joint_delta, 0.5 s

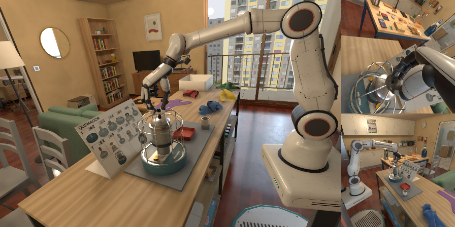R joints 15 11 91 13 62 -71, 668 -53 1141, 0 -1 -100, 89 45 -1, 22, tips 22 44 176, 33 87 178, 9 87 178, -14 57 94, -31 56 85. Torso joints 516. Camera 455 656 1426, 20 -89 -40, -98 -18 -8

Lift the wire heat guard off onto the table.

R500503508506491497478t499506500i500491500m500492500r500500500l500500500
